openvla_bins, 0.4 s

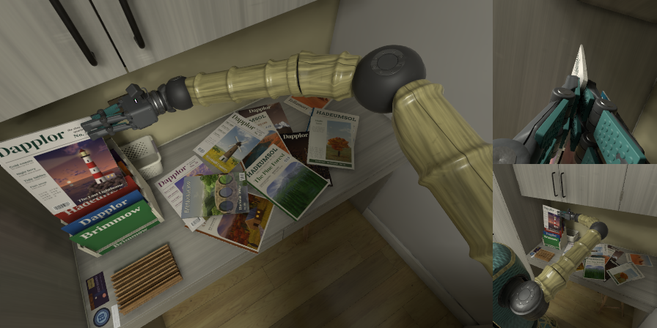R -370 -88 635, -86 43 -27, -51 -67 54, 3. Base. Camera 909, -7 -56 -83

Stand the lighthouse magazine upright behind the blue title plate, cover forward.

126 129 137 127 127 126 0 128 128 128
